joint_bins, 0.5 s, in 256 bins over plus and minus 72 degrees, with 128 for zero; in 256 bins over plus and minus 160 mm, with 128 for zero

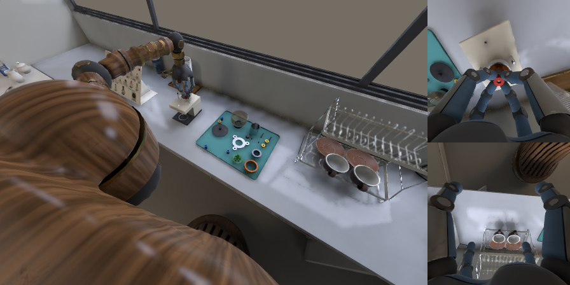R joints 102 97 -63 135 115 -104 -15, 365 -468 1304, 0 0 -100, 61 79 0, 195, tips 0 -110 179, 109 0 179, 0 109 179, -109 0 179. L joints 75 87 -91 81 87 -88 -58, 650 666 1074, 0 0 -100, -45 89 0, 19, tips 0 19 179, 19 0 179, 0 -19 178, -19 -1 179. Torso joints 420. Base. Camera 93 43 1653, 47 33 -82, 57 -82 0

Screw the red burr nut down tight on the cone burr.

128 128 127 128 127 128 128 255 128 128 128 128 128 128 128 128 128 128 128 128 128 128 127 128 128 128 37 5 128 128 128 128 128 128 128 128 128 128 128 128 131 128 128 128
